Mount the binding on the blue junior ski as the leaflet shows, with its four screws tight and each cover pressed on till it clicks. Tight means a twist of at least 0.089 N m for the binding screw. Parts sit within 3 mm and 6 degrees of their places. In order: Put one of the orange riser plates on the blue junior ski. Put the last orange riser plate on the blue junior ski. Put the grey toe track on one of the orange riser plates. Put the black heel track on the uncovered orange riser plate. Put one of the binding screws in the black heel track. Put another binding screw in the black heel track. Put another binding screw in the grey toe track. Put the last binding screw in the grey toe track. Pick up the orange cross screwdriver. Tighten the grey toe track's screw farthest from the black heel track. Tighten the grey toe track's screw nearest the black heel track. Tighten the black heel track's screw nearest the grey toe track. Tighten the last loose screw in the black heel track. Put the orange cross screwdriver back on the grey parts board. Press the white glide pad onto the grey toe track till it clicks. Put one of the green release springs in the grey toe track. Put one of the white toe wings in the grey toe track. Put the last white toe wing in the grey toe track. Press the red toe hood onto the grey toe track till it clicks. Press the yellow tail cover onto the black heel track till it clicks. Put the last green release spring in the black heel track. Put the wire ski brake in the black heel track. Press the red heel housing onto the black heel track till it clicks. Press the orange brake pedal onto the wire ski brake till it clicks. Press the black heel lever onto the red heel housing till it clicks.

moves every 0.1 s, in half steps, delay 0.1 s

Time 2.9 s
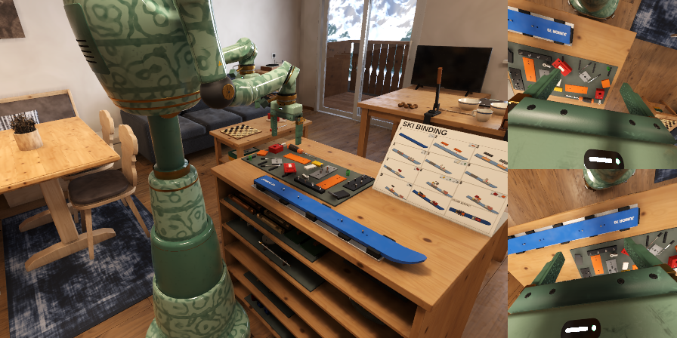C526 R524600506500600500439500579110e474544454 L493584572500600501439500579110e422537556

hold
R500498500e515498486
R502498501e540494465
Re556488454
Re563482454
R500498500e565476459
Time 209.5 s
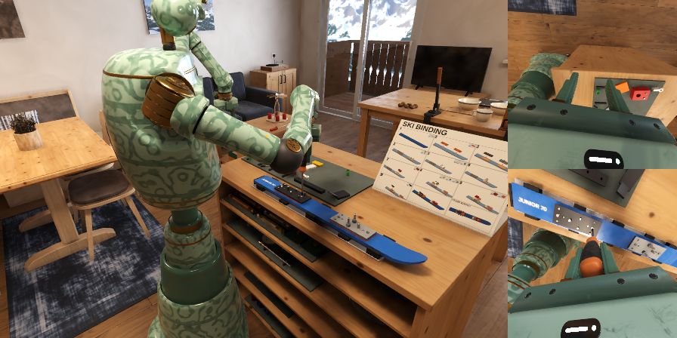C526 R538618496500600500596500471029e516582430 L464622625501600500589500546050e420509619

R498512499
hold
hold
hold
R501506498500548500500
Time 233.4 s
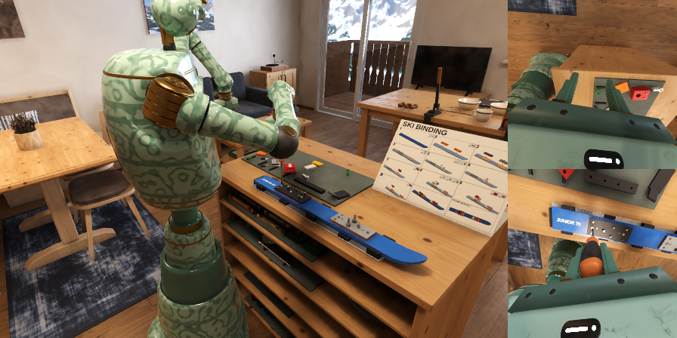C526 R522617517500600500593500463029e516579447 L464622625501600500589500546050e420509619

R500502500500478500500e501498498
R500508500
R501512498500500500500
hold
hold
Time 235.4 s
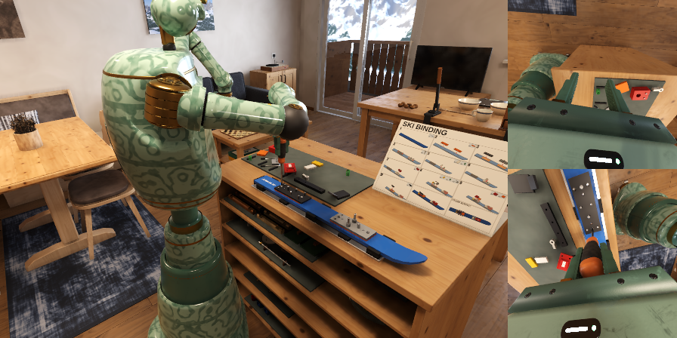C526 R522619517500600500413500451029e522563444 L464622625501600500589500546050e420509619

R499504502502618501500
R499504502502620501500
R497504501502620501500e504478502
R497504501502618501500
R497504501502618501500
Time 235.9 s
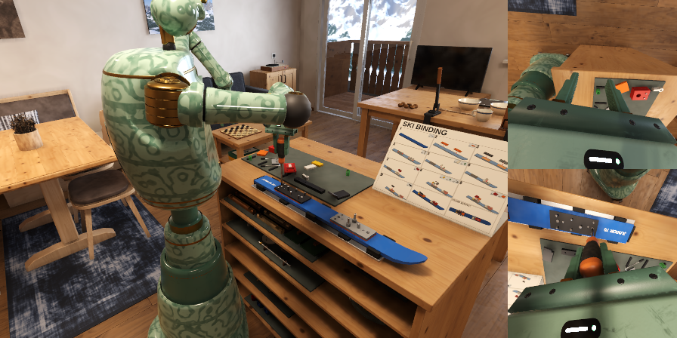C526 R522619517500600500417500556029e524556445 L464622625501600500589500546050e421509619

R499504502502618501500
R499504502502618501500
R497502501502608501500
R497496501502554501500
R497490501502490501500
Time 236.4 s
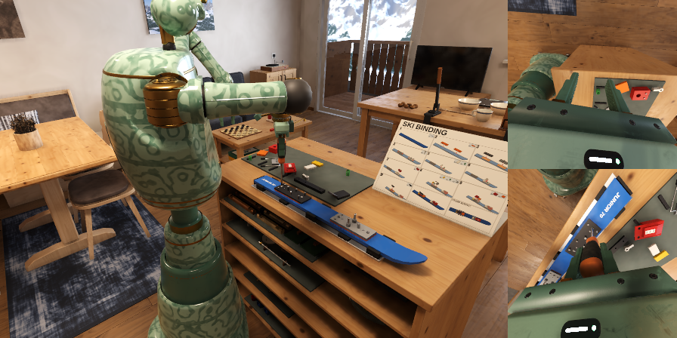C526 R521619517500600499510501600029e524547447 L464622625501600500589500546050e421509619

R498488499502438501500e502520492
R501494498500404500500
R501500498499390497500
R501500498499388497500
R501498498498388499500
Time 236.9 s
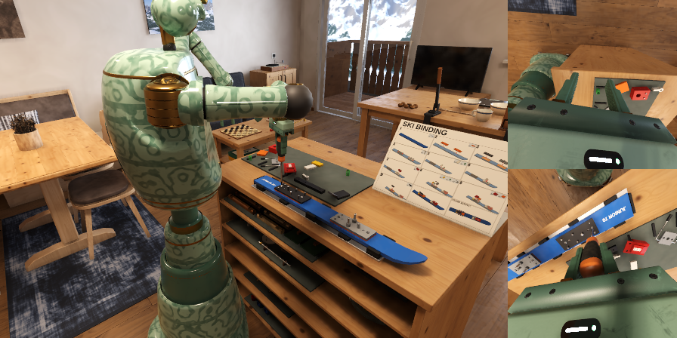C526 R521617517500600500453500588029e524551445 L464622625501600500589500546050e420509619

R500498500498386499500
R500500500500386500500e495536497
R501500498500388500500
R501500498499388497500
R500500500499388497500
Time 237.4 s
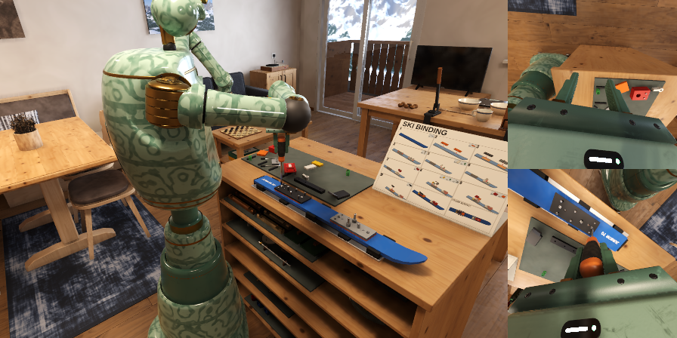C526 R522617517499600500400499501029e523560444 L464622625501600500589500546050e420509619

R500500500499388497500e492532503
R500500500501386498500
R500500500500386500500
R500498500498388499500
R500500500499388497500e488530505
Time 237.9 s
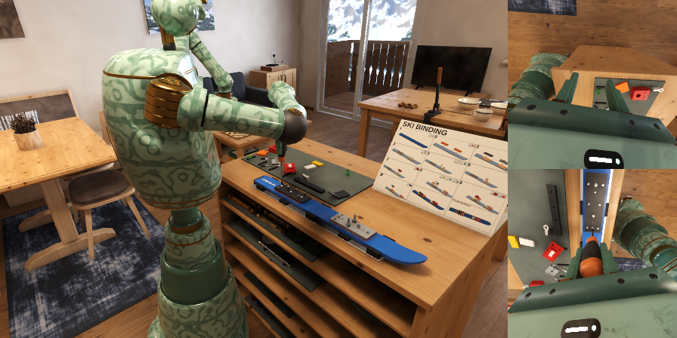C526 R522617517500600500451500413029e521567445 L464622625501600500589500546050e420509619

R500500500501388498500
R498500499500388500500
R497498501498386499500e487530509
R497500501499386497500
R498500499501388498500
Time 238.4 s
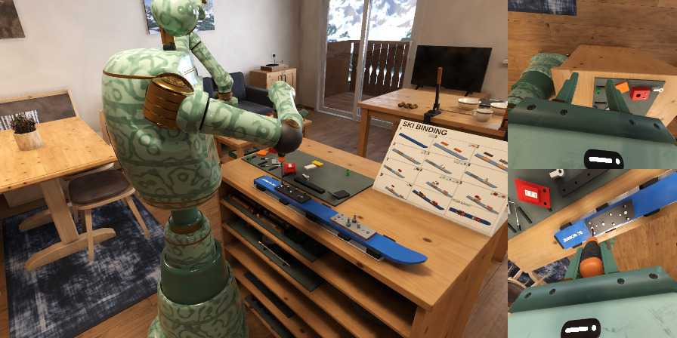C526 R522617517500600500553500415029e518575446 L464622625501600500589500546050e420509619

R498498499500388500500
R498500499500394500500e484526510
R500502500500434500500
R500502500
R500506500
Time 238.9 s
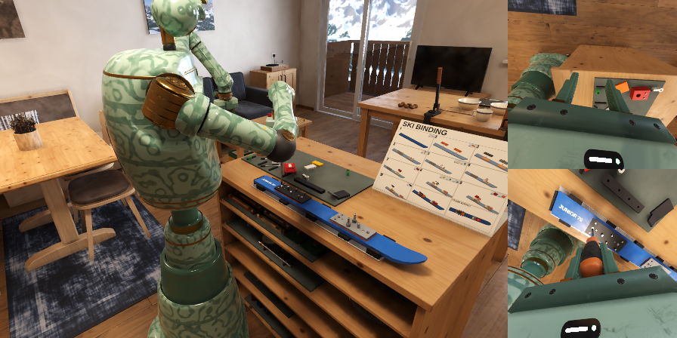C526 R522618517500600500600501491029e514582448 L464622625501600500589500546050e420509619

R499512497
hold
hold
R500506500500500500500
hold
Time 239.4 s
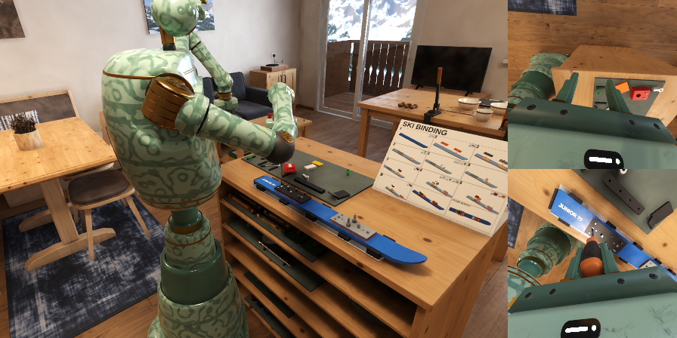C526 R521619517500600500600500492029e514583448 L464622625501600500589500546050e420509619

hold
hold
hold
R500504500500548500500
R500504500500598500500e511484492
R501504498502618501500
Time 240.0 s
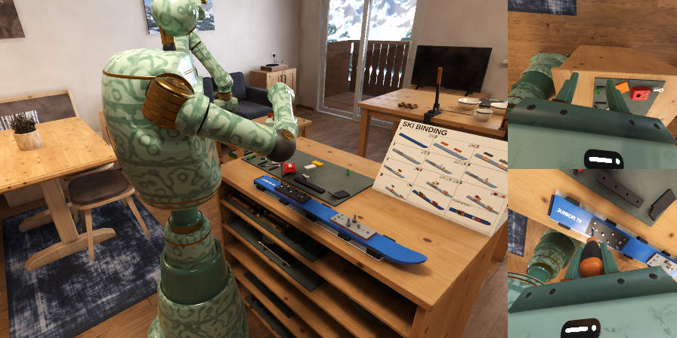C526 R521619517500600500595500468029e515582448 L464622625501600500589500546050e420509619

R501504498500618500500
R500504500500618500500e512478495
R500504500500618500500
R501504498502618501500
R501504498502618501500
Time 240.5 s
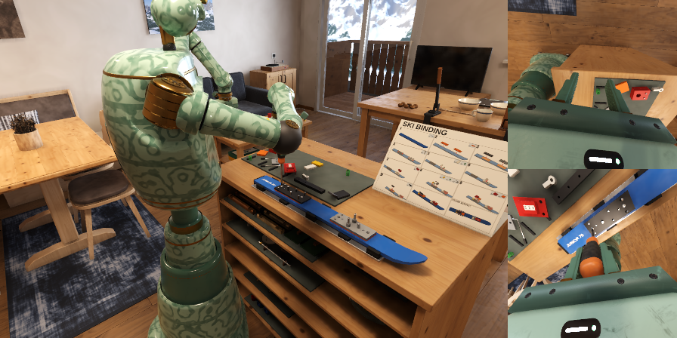C526 R522619517500600500515500401029e518575446 L464622625501600500589500546050e420509619

R500504500500618500500e509478496
R500504500500618500500
R500502500502618501500
R500502500502620501500
R500502500502618501500e505478498
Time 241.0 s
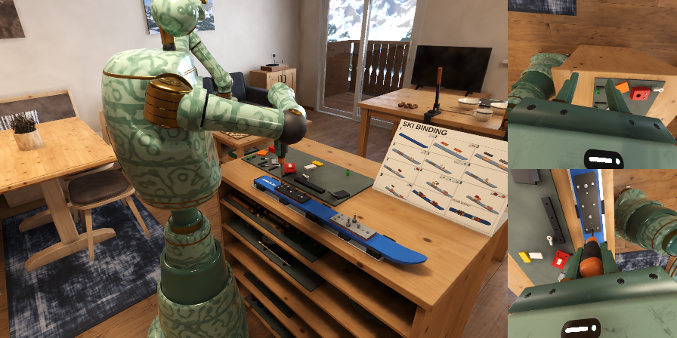C526 R522619517500600500418500442029e521567445 L464622625501600500589500546050e420509619

R498502499502618501500
R498502499502618501500
R497502501502616501500
R499502502502616501500e505478503
R499502502502616501500
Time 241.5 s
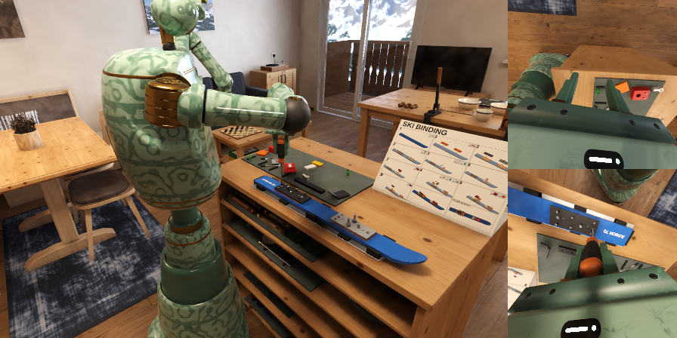C526 R521619517500600500412500548029e523559445 L464622625501600500589500546050e420509619

R499502502502616501500
R497502501502616501500
R499502502502616501500
R499502502502606501500e501478503
R499494502502552501500
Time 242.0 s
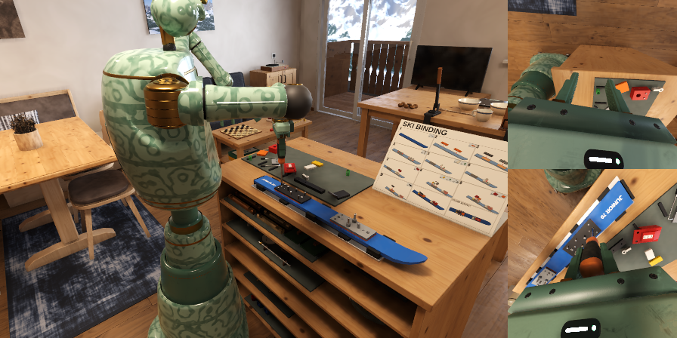C526 R521619517500600499502501600029e524551446 L464622625501600500589500546050e420509619

R497488501502488501500
R498488499502436501500
R501494498501404498500
R501498498499390497500
R501500498498386499500
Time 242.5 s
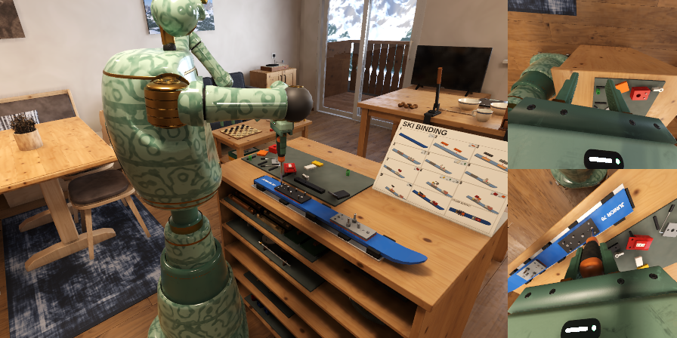C526 R521618517500600501463499593029e524552445 L464622625501600500589500546050e420509619

R501500498498386499500e495536497
R501500498499388497500
R501500498499388497500
R500500500498386499500
R500498500498386499500e493532501
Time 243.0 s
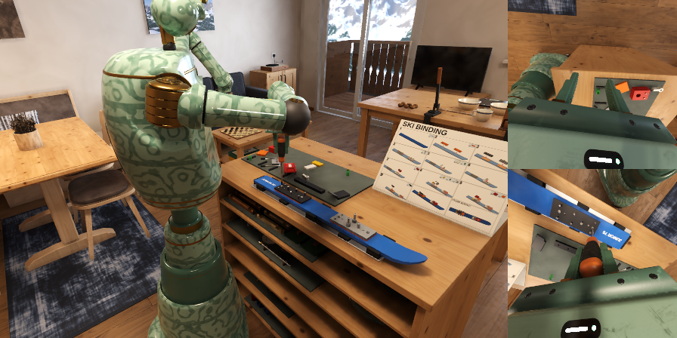C526 R522618517500600500401500512029e523560444 L464622625501600500589500546050e420509619

R500498500500388500500
R500500500501388498500
R500500500499388497500
R500500500499388497500e488530505
R500500500498388499500
